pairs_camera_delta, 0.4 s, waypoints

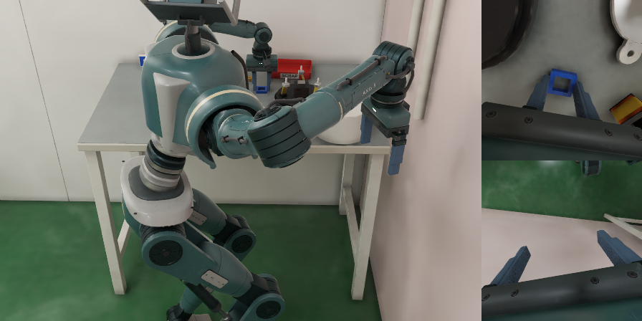R 288 -16 1172, 2 82 57, -29 -54 79, 110. L 76 -269 2063, 2 82 58, -100 -2 6, 39. Base. Camera 977, -2 -82 -57

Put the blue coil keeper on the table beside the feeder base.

R: position x=+0 y=-1 z=+0 | L: position x=+0 y=+0 z=+1 rotation rx=+0.0 ry=-0.3 rz=-0.3 grip=+15 | base forward=+0 left=+0 turn_left=+0.0
